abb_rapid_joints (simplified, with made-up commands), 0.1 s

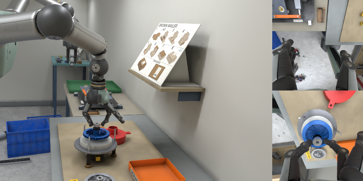R joints 106 44 -116 111 -73 5 155, 496 -237 172, 1 -1 -100, 100 1 1, 30, tips 0 -24 145, 23 102 129, 0 23 147, -23 102 129. L joints -8 132 7 126 -60 30 -129, 398 392 322, 0 0 -100, 0 -100 0, 126, tips 0 76 145, 23 -74 147, 0 -74 147, -23 -74 147. Torso joints 836. Base. Camera 372 -1280 572, 25 94 -23, 97 -24 8
T_ROB_R: MoveAbsJ [106.5,44.0,-115.9,110.7,-72.7,5.2,154.6], v10, fine, tool0;
T_ROB_R: g_MoveTo 29.9;
T_ROB_R: Set_thumb [0.0,-24.3,145.3];
T_ROB_R: Set_index [23.0,102.2,129.3];
T_ROB_R: Set_middle [0.0,23.2,146.6];
T_ROB_R: Set_ring [-23.0,102.3,129.4];
T_ROB_L: MoveAbsJ [-8.1,131.8,7.2,126.4,-60.0,30.2,-129.5], v10, fine, tool0;
T_ROB_L: g_MoveTo 126.1;
T_ROB_L: Set_thumb [0.0,75.8,144.9];
T_ROB_L: Set_index [23.0,-74.1,146.5];
T_ROB_L: Set_middle [0.0,-74.1,146.5];
T_ROB_L: Set_ring [-23.0,-74.1,146.5];
Set_torso [836.0];
Set_base [0.0,0.0,0.0];

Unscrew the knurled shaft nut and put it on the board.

T_ROB_R: MoveAbsJ [105.3,44.2,-114.4,110.2,-73.9,5.0,165.3], v60, fine, tool0;
T_ROB_R: g_MoveTo 29.8;
T_ROB_R: Set_thumb [0.0,-24.8,145.3];
T_ROB_R: Set_index [23.0,101.8,129.7];
T_ROB_R: Set_middle [0.0,23.4,146.6];
T_ROB_R: Set_ring [-23.0,102.1,129.6];
Set_base [0.0,0.1,0.0];
